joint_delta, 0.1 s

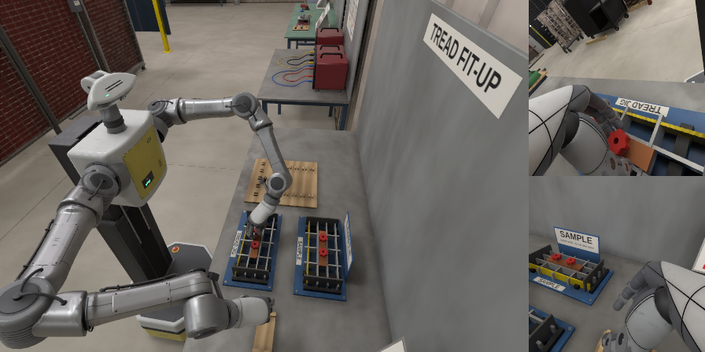R joints 53 91 -61 108 106 -32 26, 629 -400 152, -5 50 -87, 99 11 0, 21, tips 14 25 134, 17 77 136, 7 47 80, -11 43 71. L joints 100 25 -125 75 -7 48 71, 564 -73 55, 0 1 -100, 59 81 1, 40, tips 14 -23 134, 25 -79 135, 7 -79 135, -11 -46 65. Torso joints 746. Base. Camera 730 -753 959, -14 74 -66, 99 16 -3

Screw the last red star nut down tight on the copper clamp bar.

R499500500499502500497501t500500500i501500500m500500500r500500499 L516557493640537258665498t500499501i500502500m500501500r500501504 B500500500
